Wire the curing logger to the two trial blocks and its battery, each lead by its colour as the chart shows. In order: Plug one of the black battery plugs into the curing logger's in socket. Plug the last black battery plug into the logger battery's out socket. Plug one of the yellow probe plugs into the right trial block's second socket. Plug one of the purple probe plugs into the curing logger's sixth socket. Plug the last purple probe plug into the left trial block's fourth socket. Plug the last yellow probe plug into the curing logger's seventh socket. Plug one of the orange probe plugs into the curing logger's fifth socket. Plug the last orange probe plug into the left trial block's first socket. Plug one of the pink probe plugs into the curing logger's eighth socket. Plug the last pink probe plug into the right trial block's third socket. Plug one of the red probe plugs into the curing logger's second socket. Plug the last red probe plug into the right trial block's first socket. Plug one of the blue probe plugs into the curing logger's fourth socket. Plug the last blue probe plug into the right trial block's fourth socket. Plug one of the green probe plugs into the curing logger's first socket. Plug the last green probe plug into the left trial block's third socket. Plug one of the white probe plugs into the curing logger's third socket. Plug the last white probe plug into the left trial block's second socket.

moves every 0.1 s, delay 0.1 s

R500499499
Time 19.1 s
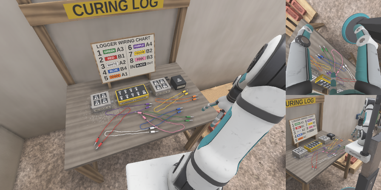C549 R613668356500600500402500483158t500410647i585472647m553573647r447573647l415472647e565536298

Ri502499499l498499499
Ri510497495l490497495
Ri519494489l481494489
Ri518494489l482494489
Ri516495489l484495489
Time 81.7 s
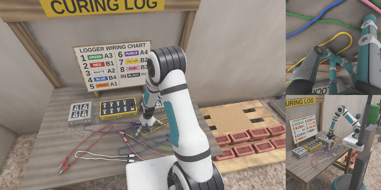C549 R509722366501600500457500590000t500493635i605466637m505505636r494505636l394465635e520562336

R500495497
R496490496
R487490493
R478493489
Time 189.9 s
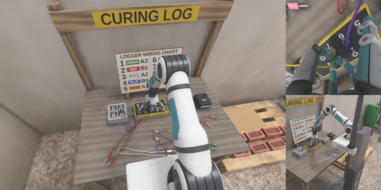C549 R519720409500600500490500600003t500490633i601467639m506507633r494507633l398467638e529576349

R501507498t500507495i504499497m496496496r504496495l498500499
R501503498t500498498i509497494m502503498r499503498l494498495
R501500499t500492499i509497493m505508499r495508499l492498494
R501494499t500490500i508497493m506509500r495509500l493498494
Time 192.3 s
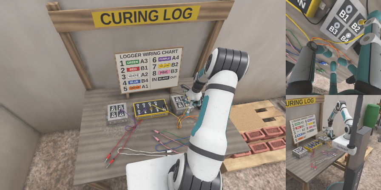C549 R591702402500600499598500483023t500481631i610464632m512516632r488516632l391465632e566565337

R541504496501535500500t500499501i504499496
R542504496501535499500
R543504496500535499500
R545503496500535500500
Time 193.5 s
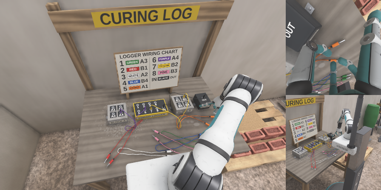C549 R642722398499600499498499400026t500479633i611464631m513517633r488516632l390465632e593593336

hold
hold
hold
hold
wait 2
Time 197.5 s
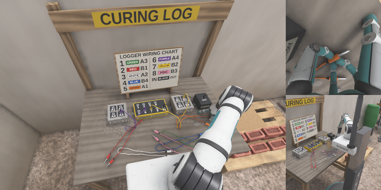C549 R644742397500600501490501400012t500487632i605466636m508512631r492512632l395466636e597610338

R499477498499498500500i494502504m498495498
R499469499499489500500i493502504
R499469499499478500500i493502504
R499474499500471500500i493502504
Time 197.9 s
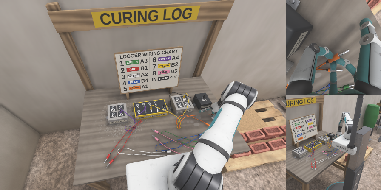C549 R643734396500600500497500400012t500486632i598468640m508512632r492512632l401468640e596603337

R499479499500467500500i493502503
R499482499500465500500
R499483499500465500500
R498484499500465498500
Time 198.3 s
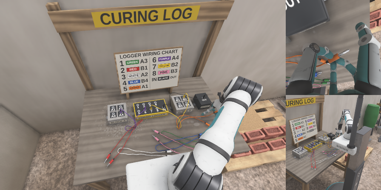C549 R643725396500600500544500410012t500486632i590471644m508512632r492512632l401468641e595595336

R497485499500465496500
R495486500500465495500
R494486501499465495500
R493488500499465494500
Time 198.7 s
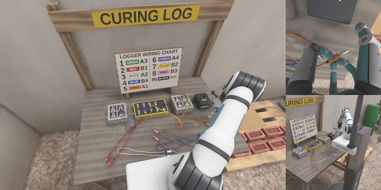C549 R642719397505600501583497445012t500486632i589471645m508512632r492511632l401468641e592588336

R493489500498466494500
R491489501497466493500
R490490502497466492500
R489492502497466492500
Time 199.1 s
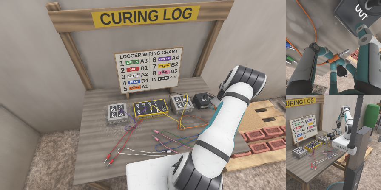C549 R639714398515599503599485501012t500486632i589471645m508512632r492511632l401468641e588582336

R489493503496467492500
R488495502494467491500
R487496503493467490500
R487497502493467490500
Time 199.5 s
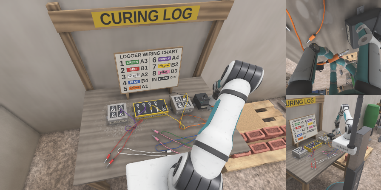C549 R636712399524597506586476545012t500486632i589471645m508512632r492511632l401468641e583577336

R487497503492468490500
R486498503491468490500
R485499504490468490500
R485499504489469489500
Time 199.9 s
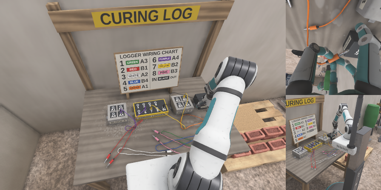C549 R630711401536593509544475586012t500486632i589471645m508512632r492511632l401468641e578574338

R485500505489470488500
R485501507488470488500
R484502509487471489500
R484506515489476490500
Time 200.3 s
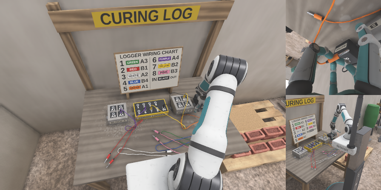C549 R624711404545588512502486599012t500486632i589471645m508512632r492511632l401468641e572574341

R486511520492483493500
R489516520496491496500
R493518516
R495517508500500500500
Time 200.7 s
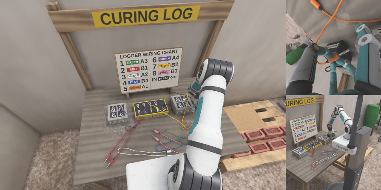C549 R618717413552585514474500597012t500486632i589471645m508512632r492511632l401468641e567581346

R496514502
R494506498500500502500
R491498497499500505500
R491492496498500509500
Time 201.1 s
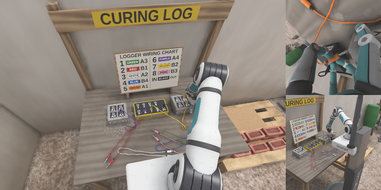C549 R616722414550586513475500597012t500486632i589471645m508512632r492511632l401468641e566586348

R492491496497500512500
R493491497496500515500
R493491498496500516500
R492492497496500516500
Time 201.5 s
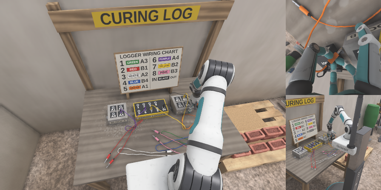C549 R612719413533594508475500597012t500486632i589471645m507512632r492511631l401468641e569582346

R492494497496500515500
R493495498497500513500
R495494498497500510500t500506496m498498498r503495497
R497487498499500506500
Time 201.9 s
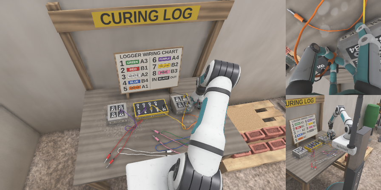C549 R609717412513599503475500597010t500487632i589471645m507509631r492511631l401468641e572581344

R499478498500499502500
R499467499500498500500t500506496r504494496
R496462499500497500500
R481466497500495500500m498500500
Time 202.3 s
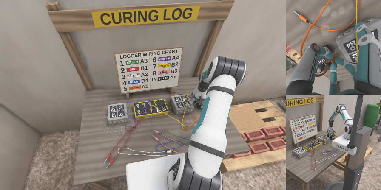C549 R608708412510599503473500596009t500487632i589471645m507509630r492511632l401468641e572576342

R463477495500493500500
R451488495501493499500
R448495494501492499500
R447499493500491500500
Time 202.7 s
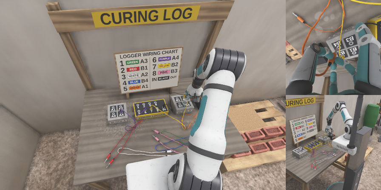C549 R591698411510599505464499593010t500488632i589471645m506510631r492512632l401468641e564565338

R447499494500491500500r503493494
R447499494501491499500
R447499493501490499500
R448499493501490500500
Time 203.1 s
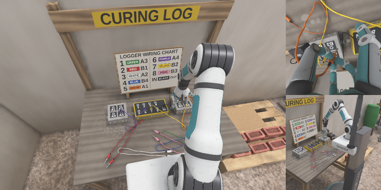C549 R568698408511599507451499587010t500488632i589471645m506510631r492511631l401468641e553560336

R448499494501490500500
R448499494501490499500
R448499494501490499500
R448499494501490499500t500506495m498500500r504493495
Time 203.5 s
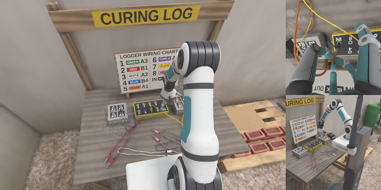C549 R545698406511599511438499579010t500488632i589471645m506510631r492511631l401468641e541557335

R448500493500490499500
R448499494500491500500
R448499494501492500500
R448500494501492499500
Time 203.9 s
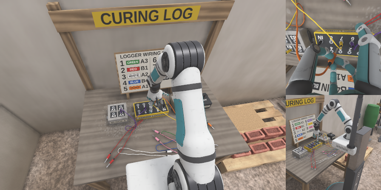C549 R522698404511599513428499569010t500488632i589471645m506510632r492511631l401468641e530557333

R451504494501493499500
R463516495500494500500
R477528497500495500500
R490531499500496500500
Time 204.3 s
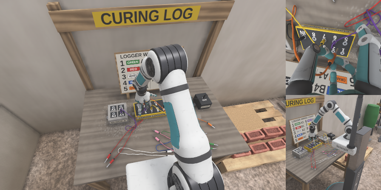C549 R505701403512598515422500562010t500488632i589471645m506510632r492511631l401468641e519560334

R498526499
R501514499
R502505498
hold
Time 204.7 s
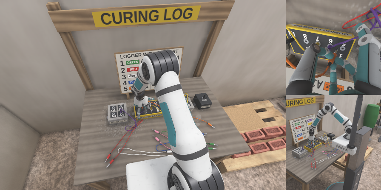C549 R502712402511598515419500559010t500488632i589471645m506510632r492511631l401468641e516567338

Rt500506496m499496497r504495497
hold
hold
hold
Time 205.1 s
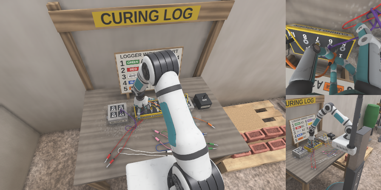C549 R502712402511598515419500559010t500488632i589471645m507509631r492512632l401468641e516567338

hold
R503500499
hold
hold
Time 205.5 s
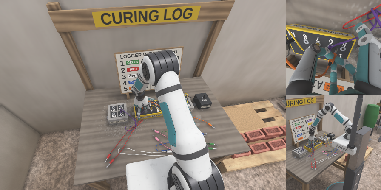C549 R502713402511598515419500559010t500488632i589471645m507509631r493512632l401468641e516567338

hold
R491506501
R482512503
R485512504
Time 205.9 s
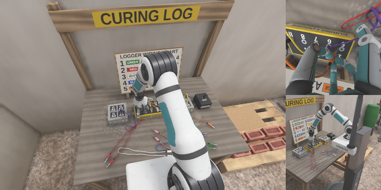C549 R499715403511598515419500559010t500488632i589471645m507509631r493512632l401468641e515569339

R495508504501500500500
R500505503
R501504502
R500502500499500501500t500505497m499498499r502496498
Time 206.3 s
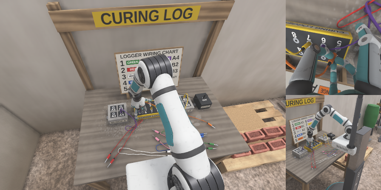C549 R497718404512598515420500559009t500488632i589471645m507509631r492512632l401468641e512573341

R500501498
R499502496498500502500t500505496m498498498r503495497
R498502494497499502500t500506496m498497498
R498503495497500502500t500506495m497497497r504494496
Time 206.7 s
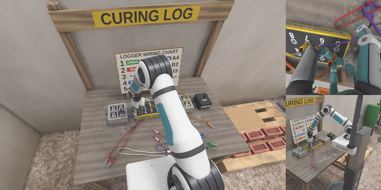C549 R496719404509599513419500559009t500488632i589471645m507509631r492512632l401468641e512574341

R498504496497500502500
R499503497
Rt500506496m498497498
hold
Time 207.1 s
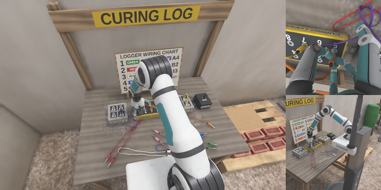C549 R494720403508599510419500559009t500488632i589471645m506509631r493512632l401468641e512575342

hold
R502504499498500502500t500510493i502499500m496494495r505490493l498500499
R502506499497500503500t500513490m494492492r507488490
R502506499496500503500i501500500l499500499
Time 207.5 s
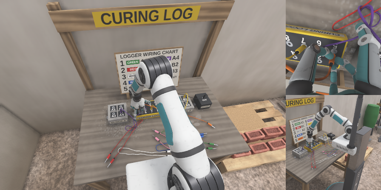C549 R494721403506599508419500559009t500488632i590470645m507509631r493512632l400468640e513575342

R502506499496500503500
R502505499t500509493i505499497m496495495r505491493l497499497
R503503499498500501500t500500498i513496492m501501500r500497498l491497493
R503496499498500501500t500494501i519494487m504506502r497502500l489496492
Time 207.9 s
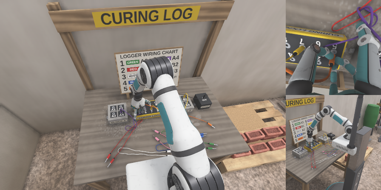C549 R494721403503600504419500559009t500488631i592470643m507509630r493512632l399467639e514577344

R503489499497500502500t500493502i514496491m504507503r496503501l490496492
R503483499497500502500t500494502i512496490m504507503r496503501
R502483499498500502500t500496501i510497491m502503501r498502501
R501489499t500499500i504499496
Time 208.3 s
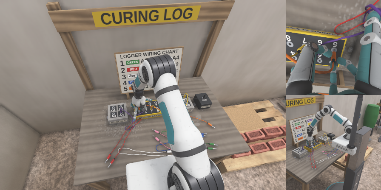C549 R495717403501600501419501559020t500482633i610464632m511515632r490515632l389464630e516574342

Rt500501500m500499500
Ri500501500
Rt500502500i499500500m499499500r501498500
Rt500505500i500500501m497496500r503496500
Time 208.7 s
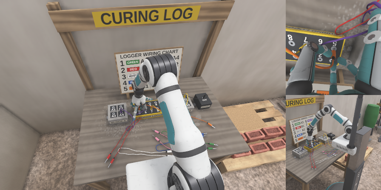C549 R495715403500600500419500559022t500481633i613464629m511515633r489515633l387463629e516573342

Rt500505500m497496500r503496500
Rt500505500m497496500r503496500
Rt500505500m497496500r503496500
Rt500505500m497496500r503496500
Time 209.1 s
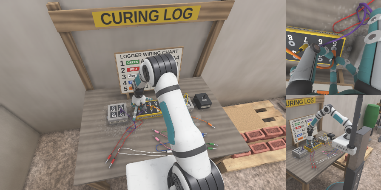C549 R495715403500600500419500559011t500487633i613463629m508511633r492511633l387463629e516573342

Rt500505500m497496500r503496500
Rt500503497m498497497r502497497
Rt500509492i496501503m495493492r505493492l503501503
Rt500513486i494502505m492489487r508489487l506502505
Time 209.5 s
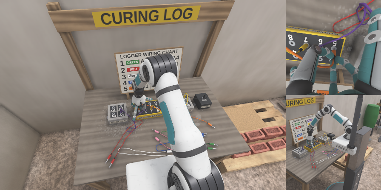C549 R495715403500600500419500559008t500489634i612464629m507510634r493510634l387463629e516573342

R501500499t500515486i494502505m491488487r509488487l506502505
R501503499i494502505l506502505
R501507499i494502505m492488488l506502505
R501509499i494502504l506502505
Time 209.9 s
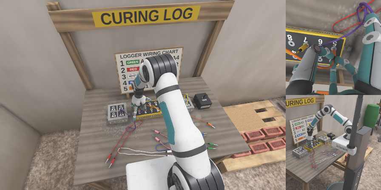C549 R495715403500600500419500559008t500489633i606466634m507510633r492510634l394465635e516573342

R501511499i494502504m492487488l506502504
R502511499t500515487i494502504
R502512498i493502504l502501502
R502514498i493502504l504502503
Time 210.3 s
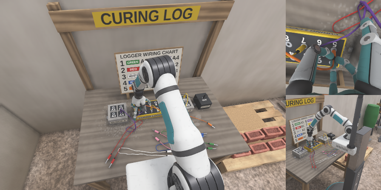C549 R495718404500600500419500559008t500489633i599468639m508510633r493510633l401467640e516575344

R502513498i493502504
R502510498i495502503l502501501
hold
hold
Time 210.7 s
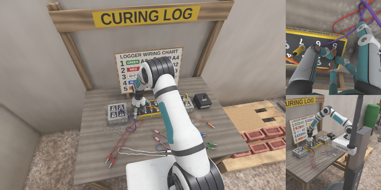C549 R494721404500600500419500559008t500489633i592470644m508510633r493510633l404469643e515577345

Ri498500501r509488489l502500501
R502508498t500515488m491488489
R502505498t500511491i504498498m493491492r507491492l498499499
R502501498t500501496i513496492m498499496r501499496l490497493
R502499498t500493499i513496492m503504499r497504499l489497492
R502495498t500492500i516495489m504506500r496506500l486496488
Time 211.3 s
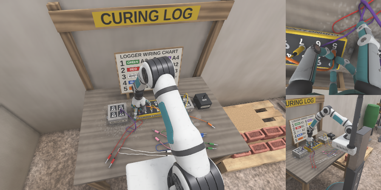C549 R495721403500600500419500559009t500489632i594469643m508510632r493510633l402468641e515577344

R502481498i514496490l489497491
R502467498t500498501m501502501r498502501
R504453499t500497501m502503501r498503501
R508446499500499500500t500494500m504505500r496505500
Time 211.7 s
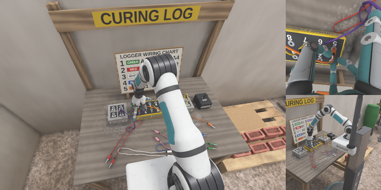C549 R495714402500600500419500559022t500481632i612464630m511515632r489515632l388464629e517572341

R527458496500495500500t500491500m505507500r495507500
R549479492500491500500i502499498
R562495491499489500500
R564502491499487500500
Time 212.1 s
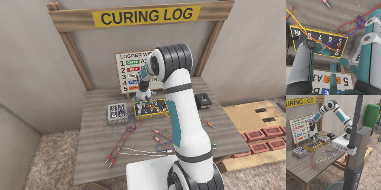C549 R506697401500600501415500553037t500473632i612464630m515521632r485521632l387464629e525559334

R563505491500486500500i500500499
R563505491500485500500t500503500m499499500r501499500
R564505490500483499500t500506500m497496500r503496500
R565505490500482499500
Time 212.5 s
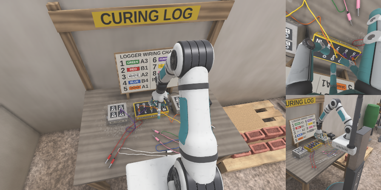C549 R533698397499600500406499534039t500472632i612464630m516522633r484522632l387464629e538556334

R564505490500482499500t500504500m497496500r503496500
R564505490500482499500t500502498i500500501m498498498r502498498l502500501
R563505491500481500500t500499500i501500500m500499500r501499500l501500500
R563505491500481500500t500501499i499500501m499498499r501498499
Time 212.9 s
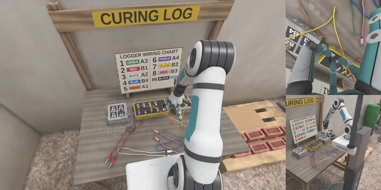C549 R561701393500600500400500507028t500478632i613463629m513518632r487518632l387464629e552556333

R563505490500481499500t500506497i496501503m497495497r503495497l502501502
R563504491501481499500t500500501i500500499m500500501r500500501l499500500
R563505490500482499500t500500501i503499497m499500500r501500500
R563505490500483499500t500498502m501502502r499502502l499499499
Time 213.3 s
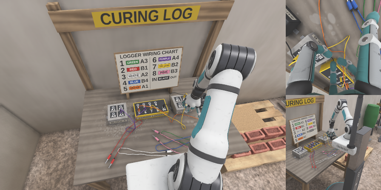C549 R589703389499600500402499479021t500481630i608465634m511515631r489515631l388464630e566559332

R563505491500484499500t500499501
R563505491500485499500i502499498r499501501
R561510490500486500500i503499498
R556517491501487500500
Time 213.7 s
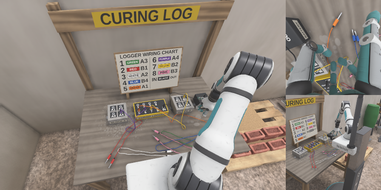C549 R616706386500600500410499456025t500479632i609464632m512517632r488517632l388463629e580566330

R537531494501490499500i503499497
R516542497500493499500
R503532499500496499500
R500513499
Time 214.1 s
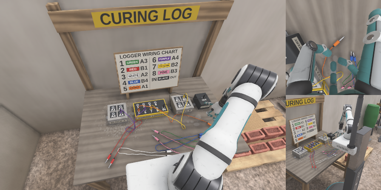C549 R633719383499600500418499442026t500479633i612463630m512517632r488517632l387463629e591579332

hold
hold
R499499499
hold
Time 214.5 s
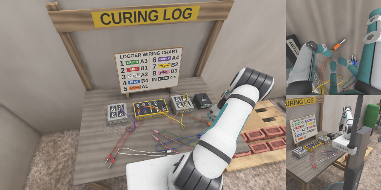C549 R634723383500600500419500441026t500479633i612463630m512517632r488517632l387463629e592582332

hold
hold
R498499499
R497499499
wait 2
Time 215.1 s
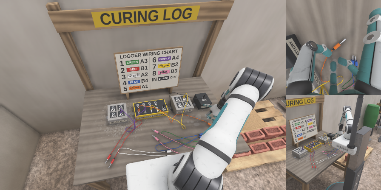C549 R633723383500600500419500441026t500479633i612463630m512517632r488517632l387463629e592582333

R498512495500499500500
R497526491500498500500
R497531490
R497527492500499499500
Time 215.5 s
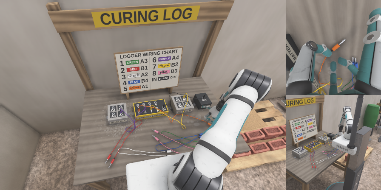C549 R633727382499600500420499440026t500479633i612463630m512517632r488517632l387463629e593585334

R498523494
R498519496
R499514497
R499508498
